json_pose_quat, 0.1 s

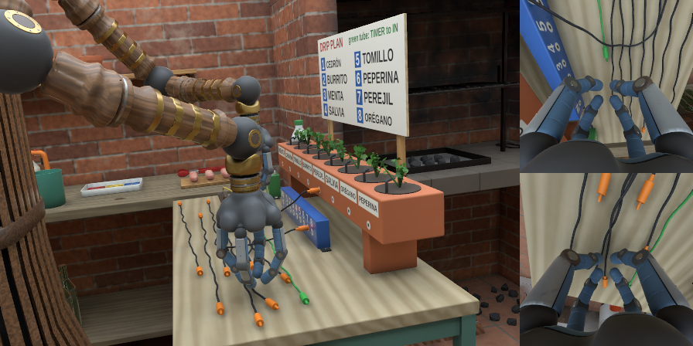R 513 -387 42, 0 0 -100, 91 -42 0, 26, tips 0 -22 179, 23 0 179, 0 23 179, -23 0 179. L 600 81 121, 0 0 -100, -80 -60 0, 26, tips 0 22 179, 23 0 179, -1 -23 179, -23 0 179. Base. Camera 402 -1271 434, 15 97 -20, 98 -17 -9
{"right": {"position": [0.513, -0.387, 0.042], "rotation": [0.001, -0.843, -0.537, -0.001], "gripper": 0.026, "thumb": [0.000, -0.022, 0.179], "index": [0.023, 0.000, 0.179], "middle": [0.000, 0.023, 0.179], "ring": [-0.023, 0.000, 0.179]}, "left": {"position": [0.600, 0.081, 0.121], "rotation": [0.001, -0.895, 0.446, 0.001], "gripper": 0.026, "thumb": [0.000, 0.022, 0.179], "index": [0.023, 0.000, 0.179], "middle": [-0.001, -0.023, 0.179], "ring": [-0.023, 0.000, 0.179]}, "base": [0.000, 0.000, 0.000]}

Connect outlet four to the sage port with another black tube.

{"right": {"gripper": 0.025, "ring": [-0.023, 0.000, 0.178]}, "left": {"position": [0.596, 0.102, 0.091], "rotation": [0.001, -0.908, 0.418, 0.002], "index": [0.022, 0.000, 0.179], "middle": [0.000, -0.024, 0.179]}}
